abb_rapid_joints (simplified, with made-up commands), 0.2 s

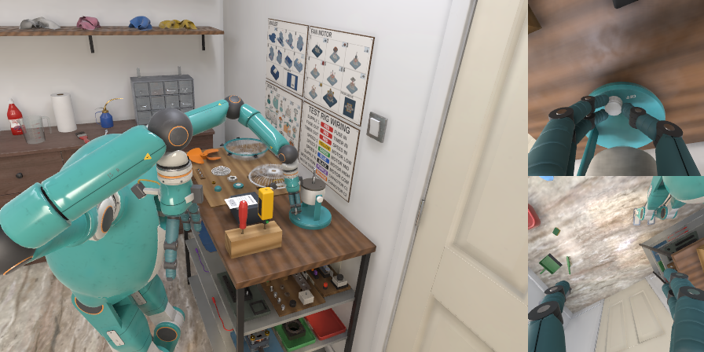R joints 6 113 45 109 126 -113 -51, 298 -380 380, 2 0 -100, 0 100 0, 126, tips 0 -75 146, 12 74 147, -12 74 147. L joints 100 74 -103 96 -88 56 140, 534 327 56, 18 1 -98, -13 99 -2, 16, tips 0 15 145, 12 -18 146, -12 -18 147. Torso joints 463. Base. Camera 486 -944 821, -6 89 -44, 100 8 3
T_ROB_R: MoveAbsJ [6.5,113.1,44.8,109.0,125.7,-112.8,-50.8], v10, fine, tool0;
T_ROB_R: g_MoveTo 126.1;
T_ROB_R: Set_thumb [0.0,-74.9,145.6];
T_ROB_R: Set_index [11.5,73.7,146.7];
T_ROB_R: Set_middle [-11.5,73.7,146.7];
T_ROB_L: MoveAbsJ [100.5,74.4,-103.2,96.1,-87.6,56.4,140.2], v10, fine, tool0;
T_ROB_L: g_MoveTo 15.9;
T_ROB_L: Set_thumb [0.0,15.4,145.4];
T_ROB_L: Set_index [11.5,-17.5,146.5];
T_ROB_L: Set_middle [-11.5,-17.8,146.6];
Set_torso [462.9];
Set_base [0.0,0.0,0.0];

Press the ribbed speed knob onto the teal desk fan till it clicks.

T_ROB_R: Set_index [11.5,73.6,146.8];
T_ROB_R: Set_middle [-11.5,73.6,146.8];
T_ROB_L: MoveAbsJ [100.0,74.0,-103.3,95.9,-88.0,56.0,140.5], v30, fine, tool0;
T_ROB_L: g_MoveTo 0.9;
T_ROB_L: Set_thumb [0.0,6.2,141.7];
T_ROB_L: Set_index [11.5,-10.7,143.9];
T_ROB_L: Set_middle [-11.5,-10.9,144.1];
Set_base [-0.1,0.2,0.0];
